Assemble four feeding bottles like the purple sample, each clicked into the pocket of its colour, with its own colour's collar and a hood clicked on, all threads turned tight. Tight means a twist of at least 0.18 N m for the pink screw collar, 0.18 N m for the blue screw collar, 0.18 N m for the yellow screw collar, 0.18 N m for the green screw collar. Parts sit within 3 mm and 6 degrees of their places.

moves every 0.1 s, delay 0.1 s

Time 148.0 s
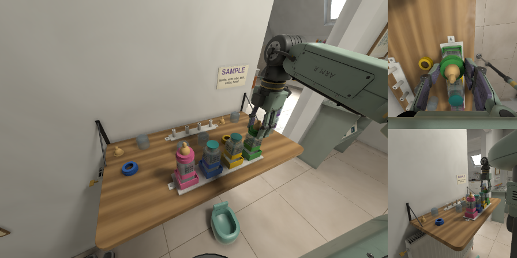C535 R557566347500600500518500402054e575527261

R501501500500531500500
R500501500501530500500
R499501500501529500500
R498501501501526500500
R498501502500517500500
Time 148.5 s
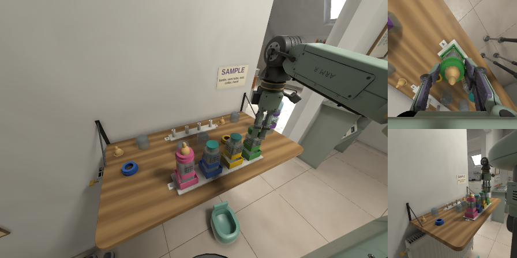C535 R558566346501600501465501406053e575527260

hold
hold
R500500500500500500519
hold
hold
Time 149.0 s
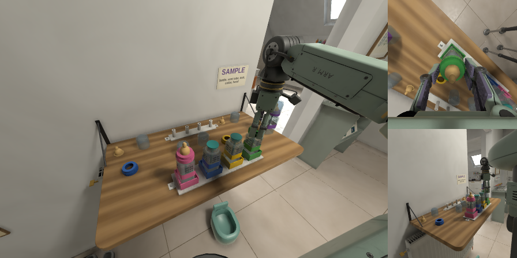C535 R557566346502600500458501409055e575527261

hold
hold
hold
hold
R500493500501501501500e502503502
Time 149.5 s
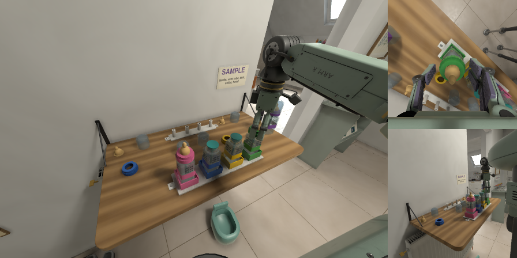C535 R557566346501600500457501410072e575527261

R500482501501502501500e502504506
R500474501e499502510
R498470501e496499512
R491477506e494499517
R480489514499500501500e492500523
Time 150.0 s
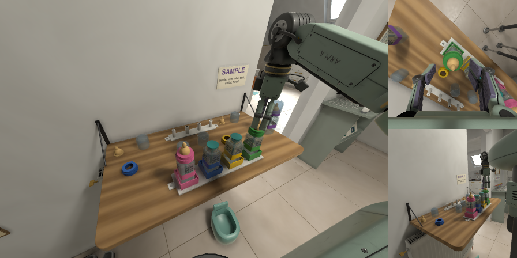C535 R556553348500600502456502410072e574528266

R468497524e488500532
R458497531e482500540
R454495533e478501542
R459495529e477501538
R470498522e482501527
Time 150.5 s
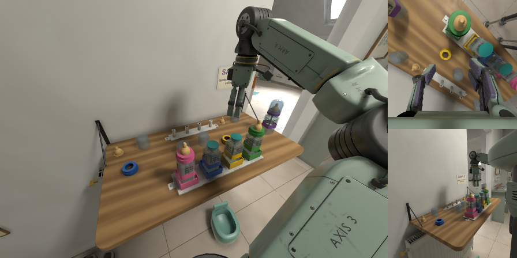C535 R535551363500600500456500410072e564528287

R480503514
R490505507
hold
hold
R500500500
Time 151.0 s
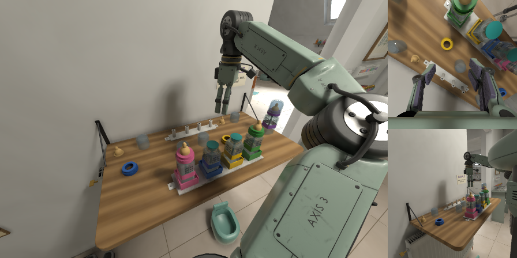C535 R529552367500600500456500410072e561529291

B502498500
B507491500
B515482500
B522474500
B527468499
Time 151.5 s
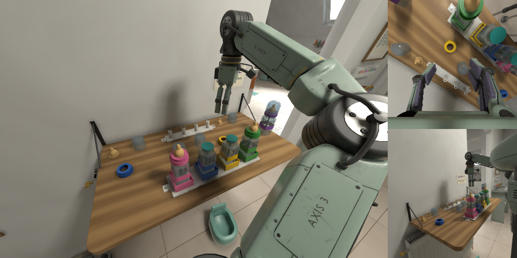C535 R529552367500600501456501410072e561529291

B529466499
B531464499
B530464500
B527468500
B522474499
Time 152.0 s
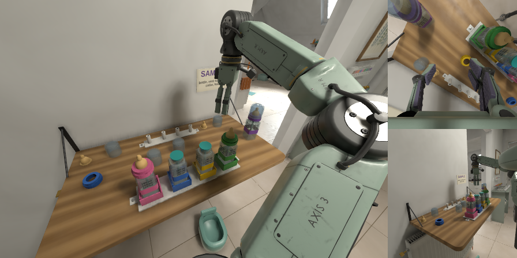C535 R529552367499600501456500410072e561529291

B515482499
B509489500
hold
hold
hold
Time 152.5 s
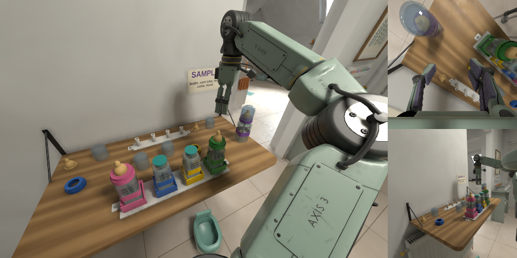C535 R529552367499600501456500410072e561529291

hold
hold
hold
hold
R496500504500497500500
R492502509500494500496
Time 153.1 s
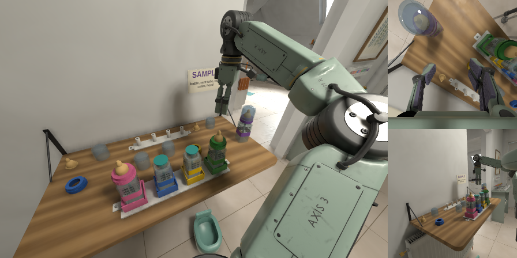C535 R529552368499600501457500410072e560529292

R486512515500490500500
R480523521500485499488
R475530527500481499500
R472533531500479500489
R470534532500478500500
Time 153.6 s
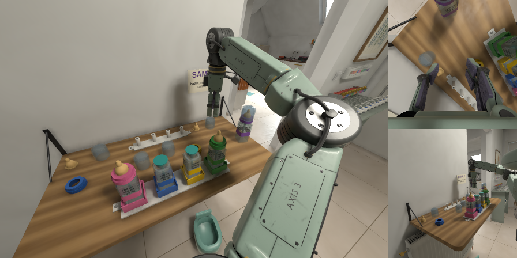C535 R517564380500600500486500401057e554536304

R470534531500478500495
R471531530501479500500
R475528527501482500500
R483522518501487500500
R490517510501492500500
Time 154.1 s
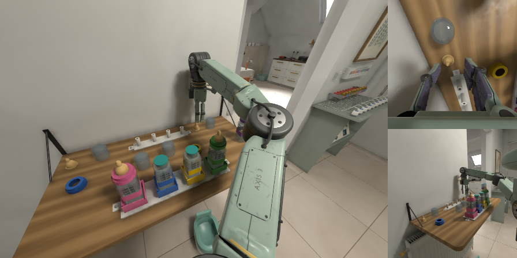C535 R504580395500600499521499402052e542545318

R496509505
hold
hold
hold
hold
hold
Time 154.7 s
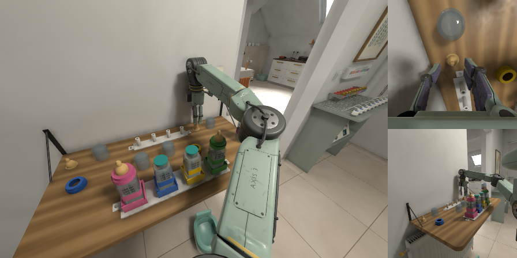C535 R502583396500600500523500403052e542546318

R500501500
hold
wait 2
R501512499500500501496
R501523499499500501492
R500526500
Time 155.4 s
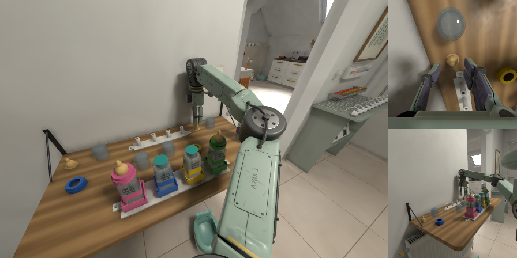C535 R503586396500600500523500403049e544549318

R499521501
R500513500
R500505500
hold
R500501500
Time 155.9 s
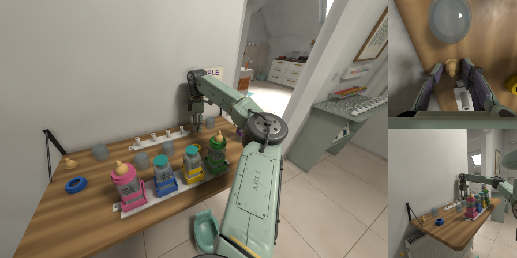C535 R503594396499600499523500403044e545552319

R500500500500500500477
hold
hold
hold
hold
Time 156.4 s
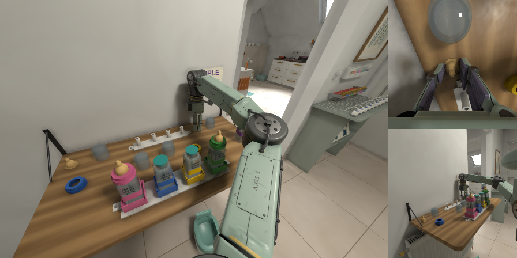C535 R503594396499600499523500403028e545552319

hold
hold
hold
hold
hold
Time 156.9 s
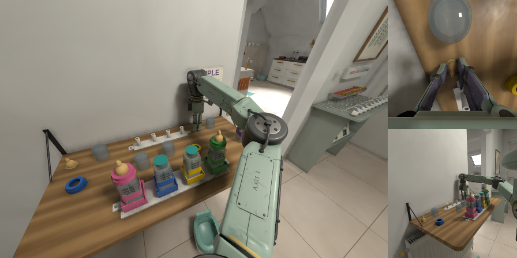C535 R503594396499600499523500403023e545552319

R500491498
R500482495
R499479483
R498480471
R498479459
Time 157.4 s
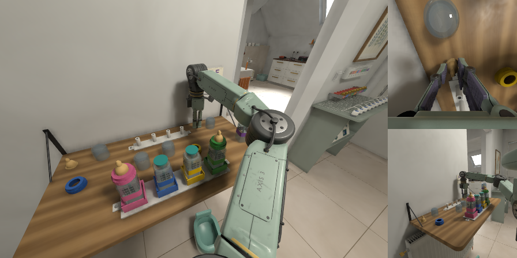C535 R502586389499600500523500403023e549547315

R498475450e526486474
R498473446e524486473
R497472446e521485473
R496473447
R497473446
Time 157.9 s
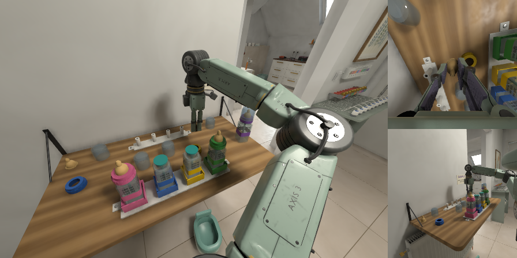C535 R500572361500600501523501403023e561539300

R497473445
R497472446
R497474447e510489475
R497477448e509491476
R497484454e508493479
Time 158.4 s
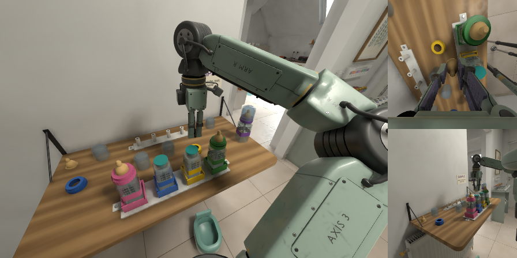C535 R499558332500600501523501403023e568531284

R498491463e507496484
R499501477
R499508489
R499507496
R500503499
